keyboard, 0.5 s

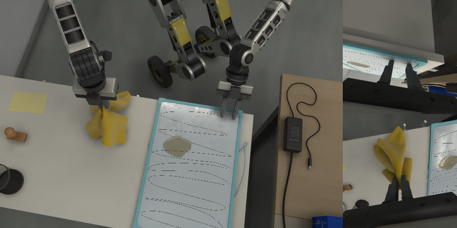R -207 845 352, 0 100 -8, 100 -1 -9, 8. L 189 996 374, -13 71 -69, 98 0 -19, 30. Camera 1017, -1 94 35, 100 1 0

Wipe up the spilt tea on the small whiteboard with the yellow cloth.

R> d86 r25 s35 k5 q5 x2
